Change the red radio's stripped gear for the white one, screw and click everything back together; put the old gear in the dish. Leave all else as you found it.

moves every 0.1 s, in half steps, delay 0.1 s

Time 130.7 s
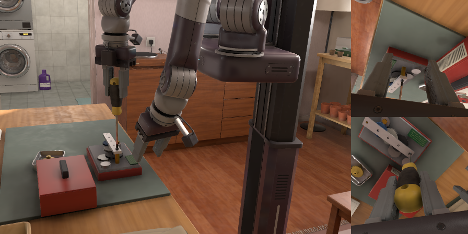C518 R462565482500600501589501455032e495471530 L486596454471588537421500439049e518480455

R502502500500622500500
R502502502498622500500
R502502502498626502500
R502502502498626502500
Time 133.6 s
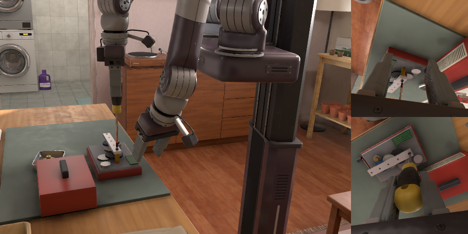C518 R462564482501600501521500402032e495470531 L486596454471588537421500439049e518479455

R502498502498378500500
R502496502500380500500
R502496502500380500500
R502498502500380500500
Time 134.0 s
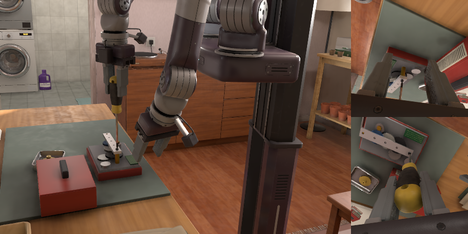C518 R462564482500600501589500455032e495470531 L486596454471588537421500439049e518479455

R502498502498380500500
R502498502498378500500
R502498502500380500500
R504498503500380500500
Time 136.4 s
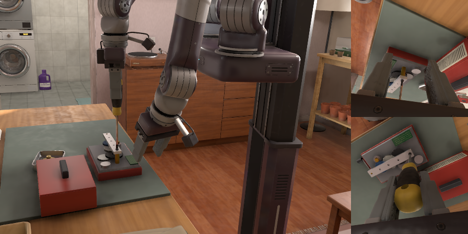C518 R462566482500600501498501400032e495471530 L486596454471588537421500439049e518480455

R502502502498624502500
R502502502500624502500
R500502502500624502500
R502502502500624502500
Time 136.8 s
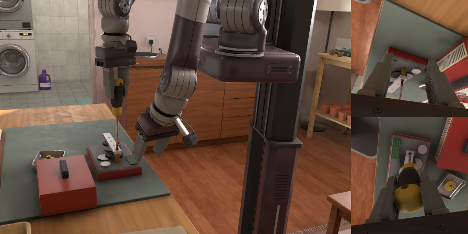C518 R462566482500600500421500438032e495471531 L486596454471588537421500439049e518480455

R502502502500624502500
R502502502500616502500
R502502502500574500500
hold
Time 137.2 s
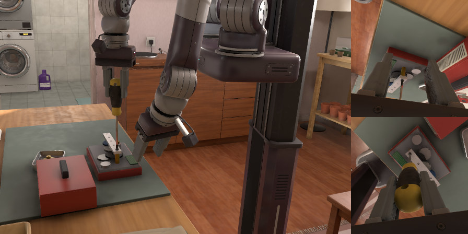C518 R462566482500600499404500528032e495470531 L486596454471588537421500439049e518480455

R502502502500506500500
hold
hold
R502494502
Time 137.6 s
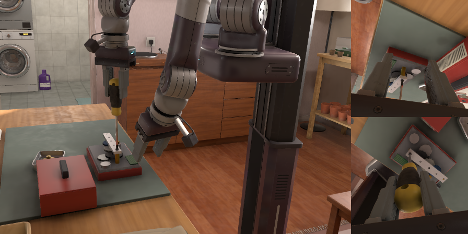C518 R462566482500600500406500533032e495471531 L486596454471588537421500439049e518480455

R502488502498492502500
R502488502498452500500
R503494505500406500500
R504498503500384500500
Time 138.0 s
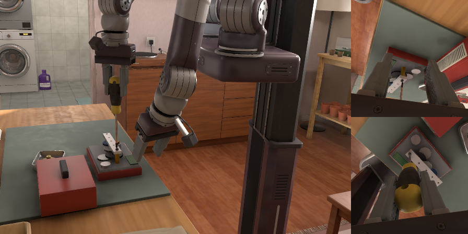C518 R462564482500600499400500509032e495469531 L486596454471588537421500439049e518480455

R504498503500380500500
R502498502500380498500
R502498502500380498500
R502498502498382500500
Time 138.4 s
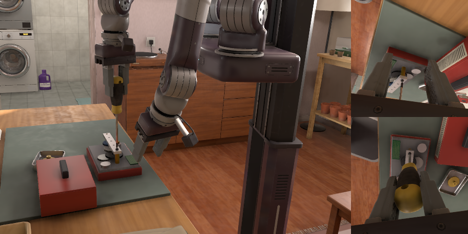C518 R462564482501600500430500429032e495470531 L486596454471588537421500439049e518479455

R502496502498380500500
R501496504500380500500
R501498504500378500500
R502498502500380500500
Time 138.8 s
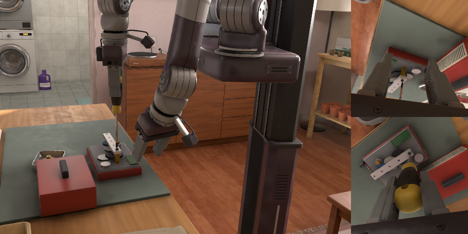C518 R462564482500600500510500401032e495470531 L486596454471588537421500439049e518479455

R502498502500380500500
R502498502500380500500
R504498503500380500500
R504496503500380500500
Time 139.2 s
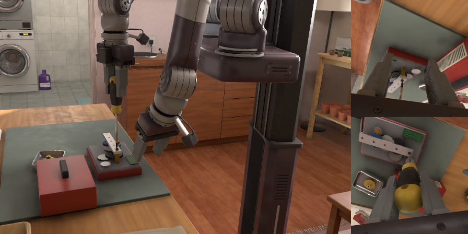C518 R462564482500600501583501445032e495470531 L486596454471588537421500439049e518480455

R502496502500378500500
R502498502500380500500
R502498502500380500500
R502498502500382500500
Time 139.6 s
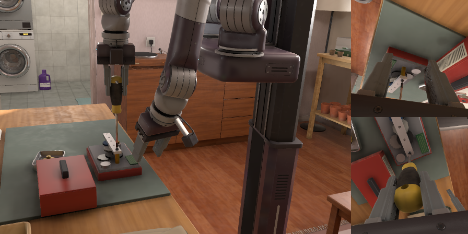C518 R462564482499600501595501531032e496470531 L486596454471588537421500439049e518479455

R502498502500382500500
R502498502500380500500
R502498502500392500500
R502504502498448500500
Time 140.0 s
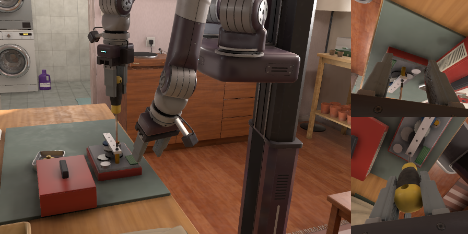C518 R462564482499600500538500593032e496470531 L486596454471588537421500439049e518480455

R501512504498510500500
R501508504500546500500
R502504502500564502500
R502502502500588502500
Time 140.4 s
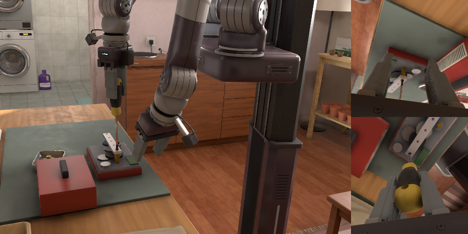C518 R462566482499600500545500589032e495470531 L486596454471588537421500439049e518479455

R502502502500610500500
R502502502500620500500
R502502502500622500500
R502502502500622500500
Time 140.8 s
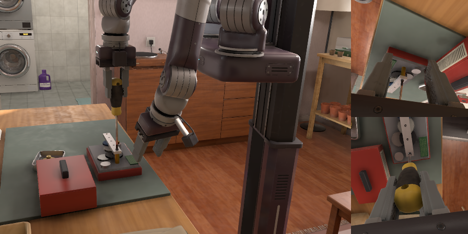C518 R462566482499600501595501532032e495471531 L486596454471588537421500439049e518480455

R502502502500624500500
R504502503500624502500
R504502503500624502500
R502502502498624500500
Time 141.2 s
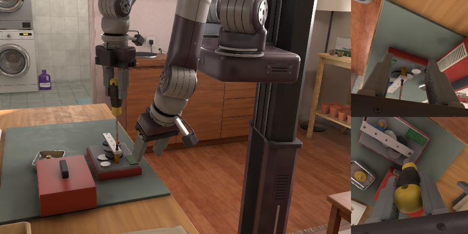C518 R462566482499600501577501436032e495471530 L486596454471588537421500439049e518480455

R502502502498622500500
R502502502498624500500
R502502502500624500500
R502502500500624502500
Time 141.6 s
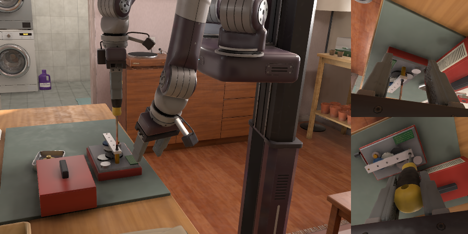C518 R462566482501600501509501400032e495471531 L486596454471588537421500439049e518480455

R504502503500622502500
R502502502498622502500
R502502502498622502500
R502502502498624502500
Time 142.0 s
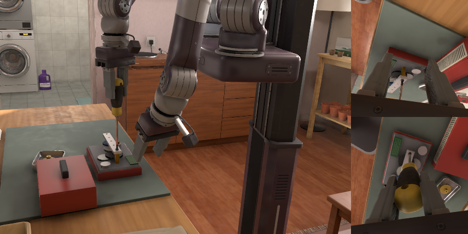C518 R462566482501600500429500430032e495471531 L486596454471588537421500439049e518480455

R502502500500624502500
R500502500500624500500
R500502502500614502500
R502502502498574502500
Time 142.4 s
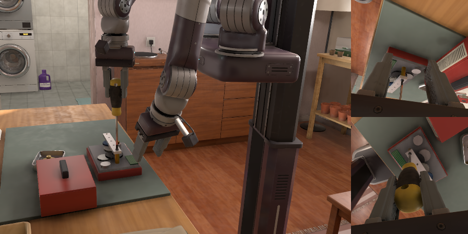C518 R462566482500600500401500512032e495471531 L486596454471588537421500439049e518480455

hold
hold
R502502502500502500500
hold
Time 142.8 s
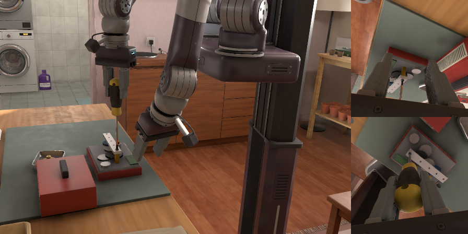C518 R462566482500600499406500533032e495470531 L486596454471588537421500439049e518480455

R502502502
R502500502
R502494502
R502488502498492502500
R502486502498450500500
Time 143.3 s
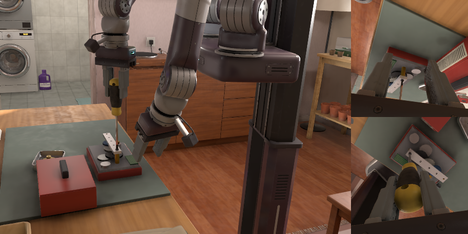C518 R462565482500600499405500533032e495470531 L486596454471588537421500439049e518480455

R504494503500406500500
R502498502500384500500
R502498502500382500500
R502496502500380500500
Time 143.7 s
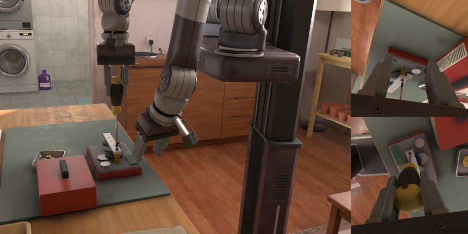C518 R462564482500600499406500466032e495470531 L486596454471588537421500439049e518479455

R502498502500382498500
R502498502500380498500
R501498504498380500500
R504496503498378500500
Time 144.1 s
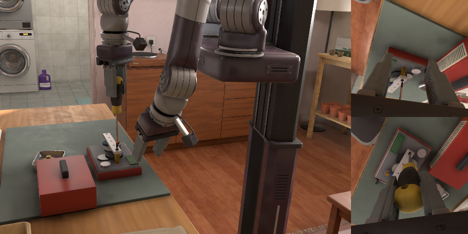C518 R462564482501600500466500406032e495470531 L486596454471588537421500439049e518479455

R504498503500380500500
R502498502500380500500
R502498502500380500500
R501498504500380500500
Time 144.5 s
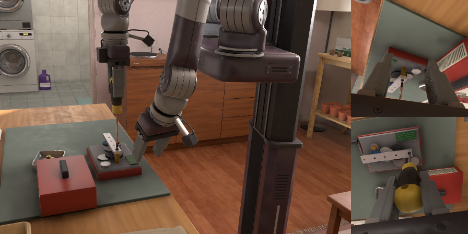C518 R462564482500600500552500414032e495470531 L486596454471588537421500439049e518479455

R501498504500380500500
R502498502500378500500
R502498502500380500500
R502498502500378500500
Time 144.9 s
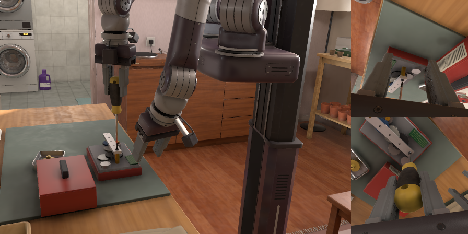C518 R462564482499600501600501498032e495470531 L486596454471588537421500439049e518479455

R502496502500380500500
R502496502500378500500
R502498502500380500500
R502498502500380500500
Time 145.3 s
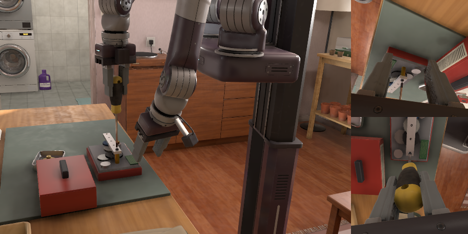C518 R462564482499600501573500568032e496470531 L486596454471588537421500439049e518480455

R504500503498390500500
R504504503498448500500
R502510502500510500500
R502508502500548500500
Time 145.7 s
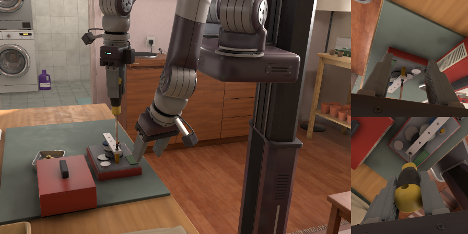C518 R462565482499600500526501596032e496470531 L486596454471588537421500439049e518480455

R502502502500564500500
R502502502500588502500
R502502502500608502500
R502502502500620500500
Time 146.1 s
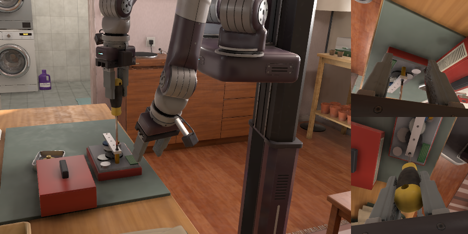C518 R462566482499600500572501569032e495471531 L486596454471588537421500439049e518480455

R502502502500624500500
R502502502500624500500
R502502502500624500500
R503502505500624502500
